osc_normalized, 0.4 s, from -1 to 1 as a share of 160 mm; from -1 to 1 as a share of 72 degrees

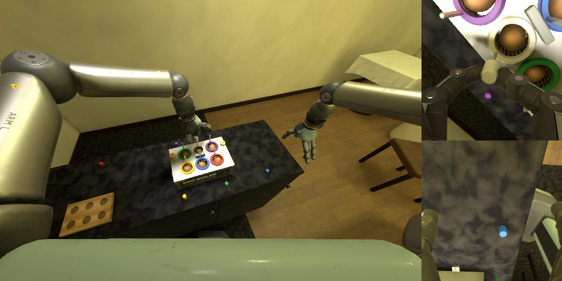R 558 -430 1030, 0 -1 -100, -90 -43 1, 125, tips 0 -70 146, 23 94 136, 0 72 147, -23 98 133. L 579 74 1068, 9 -11 -99, -89 43 -13, 11, tips 0 13 143, 23 -77 145, 0 -16 146, -23 -78 145. Base. Head 0 52. Camera 132 -2 1613, 62 0 -79, 0 -100 0

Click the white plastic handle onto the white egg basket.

[0.000, 0.001, 0.004, 0.000, 0.000, 0.000, -0.94, 0.000, 0.024, -0.006, 0.000, 0.033, -0.022, 0.000, -0.037, 0.002, 0.000, 0.006, -0.010, 0.000, 0.000, 0.000, 0.000, 0.000, 0.000, 1.00, 0.000, 0.125, 0.078, 0.000, 0.000, 0.000, 0.000, -0.212, 0.190, 0.000, 0.000, 0.000, 0.000, 0.000, 0.000, 0.000, 0.000]
